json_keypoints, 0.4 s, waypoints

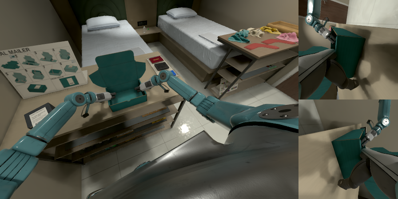R 597 -217 27, 62 -2 -79, 4 100 1, 57, tips 15 11 124, 21 83 125, 4 84 125. L 627 30 28, 62 -8 -78, 12 99 0, 57, tips 15 -11 124, 21 -83 126, 4 -83 125. Base. Head -27 53. Camera 130 -33 563, 53 -27 -80, -45 -89 0
{"right": {"points": [522.5, -215.0, 121.6, 595.0, -255.5, 26.9, 598.3, -178.5, 27.8], "thumb": [15.2, 11.1, 124.1], "index": [20.8, 82.7, 125.4], "middle": [3.7, 83.5, 125.3]}, "left": {"points": [553.0, 39.6, 121.8, 631.6, 68.5, 27.7, 622.3, -7.6, 27.8], "thumb": [15.4, -11.3, 124.1], "index": [21.1, -82.9, 125.5], "middle": [3.7, -83.1, 125.4]}, "base": [0.0, 0.0, 0.000], "head": [-0.470, 0.930]}

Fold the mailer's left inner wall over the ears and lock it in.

{"right": {"points": [514.4, -210.4, 149.2, 586.4, -251.0, 54.1, 589.5, -174.1, 54.8], "thumb": [15.2, 11.0, 124.2], "index": [20.8, 82.5, 125.4], "middle": [3.7, 83.3, 125.3]}, "left": {"points": [545.4, 36.6, 150.1, 624.1, 66.1, 56.1, 614.7, -10.5, 55.9], "thumb": [15.5, -11.1, 124.1], "index": [21.2, -83.2, 125.6], "middle": [3.6, -83.0, 125.5]}, "base": [0.0, -0.1, 0.000]}
